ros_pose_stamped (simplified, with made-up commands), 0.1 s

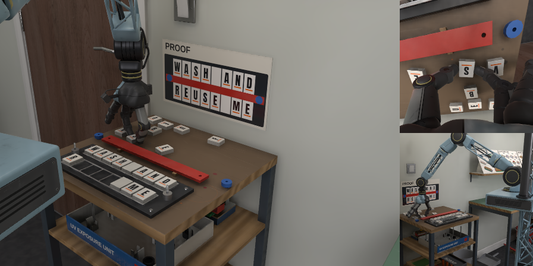R 770 131 23, 0 -1 -100, 50 87 0, 33, tips 0 -29 176, 30 124 157, 0 27 178, -30 121 161. Base. Camera -215 -483 524, 85 34 -40, 38 -92 2
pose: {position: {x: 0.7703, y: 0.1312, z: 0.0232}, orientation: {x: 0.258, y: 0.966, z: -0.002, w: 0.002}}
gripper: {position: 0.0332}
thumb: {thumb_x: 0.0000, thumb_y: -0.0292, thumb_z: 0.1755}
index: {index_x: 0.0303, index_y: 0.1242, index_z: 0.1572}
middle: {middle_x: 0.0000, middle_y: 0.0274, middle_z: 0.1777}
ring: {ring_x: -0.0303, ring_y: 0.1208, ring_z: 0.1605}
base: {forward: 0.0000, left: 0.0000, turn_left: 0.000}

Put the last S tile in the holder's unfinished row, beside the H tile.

pose: {position: {x: 0.7703, y: 0.1312, z: 0.0276}, orientation: {x: 0.258, y: 0.966, z: -0.002, w: 0.002}}
gripper: {position: 0.0154}
thumb: {thumb_x: 0.0000, thumb_y: -0.0161, thumb_z: 0.1716}
index: {index_x: 0.0303, index_y: 0.1164, index_z: 0.1635}
middle: {middle_x: 0.0000, middle_y: 0.0077, middle_z: 0.1707}
ring: {ring_x: -0.0303, ring_y: 0.1160, ring_z: 0.1647}
